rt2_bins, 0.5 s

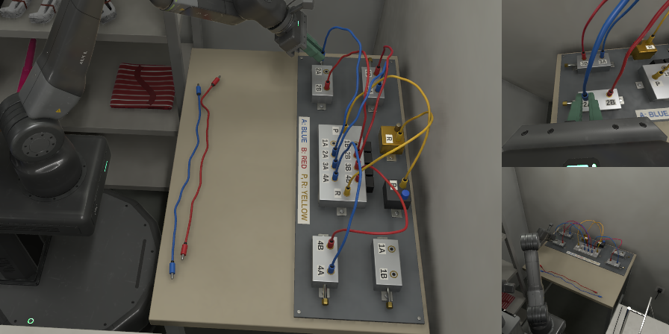R 697 271 896, 69 -1 -72, -1 -100 0, 11. Base. Camera 584 -811 1948, -3 57 -82, 100 5 0

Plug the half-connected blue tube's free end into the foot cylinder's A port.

0 136 127 116 128 127 128 255 128 128 128
